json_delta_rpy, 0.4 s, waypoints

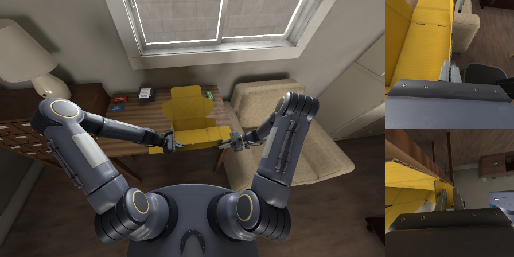R 420 -171 798, -1 87 -49, -100 -1 0, 14. L 403 60 820, 10 -74 -67, -99 -14 0, 3. Base. Head 0 54. Camera 46 0 1506, 58 0 -81, 0 -100 0

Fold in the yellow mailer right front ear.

{"right": {"position": {"x": 52.6, "y": 32.0, "z": -2.1}, "rotation": {"roll": 3.9, "pitch": 0.0, "yaw": 6.8}}, "left": {"position": {"x": -0.3, "y": 0.2, "z": -0.6}, "rotation": {"roll": 0.0, "pitch": 0.2, "yaw": -0.1}, "grip": 0.00}, "base": {"forward": -0.2, "left": 0.0, "turn_left": 0.0}}
